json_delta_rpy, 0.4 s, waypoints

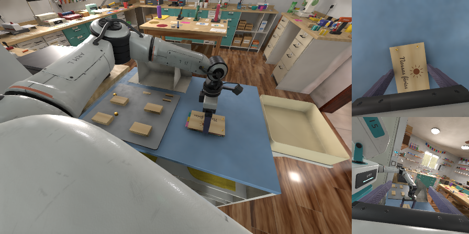R 425 -227 450, 2 100 -7, 99 0 16, 128. L 513 113 27, 3 -9 -100, -95 -31 0, 115. Base. Head 34 50. Camera 134 43 470, 54 36 -76, 55 -83 0

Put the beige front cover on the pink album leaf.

{"right": {"position": {"x": 0.3, "y": 0.0, "z": -0.1}}, "left": {"position": {"x": -0.2, "y": 0.0, "z": 0.1}, "rotation": {"roll": -0.1, "pitch": -0.1, "yaw": 0.0}, "grip": 0.98}, "base": {"forward": -0.2, "left": 0.0, "turn_left": 0.0}, "head": {"pan": 0.0, "tilt": -0.1}}
